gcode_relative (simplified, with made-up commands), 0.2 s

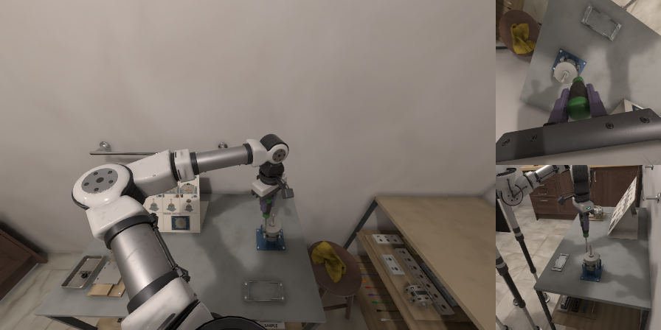R 610 -174 261, -1 0 -100, -44 90 0, 29. Base. Camera 255 -20 707, 79 -19 -58, -23 -97 0

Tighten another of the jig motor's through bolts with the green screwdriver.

G91 G1 X-0.4 Y-0.9 Z-0.1 A0.1 B-0.5 C-26.2 S0.0
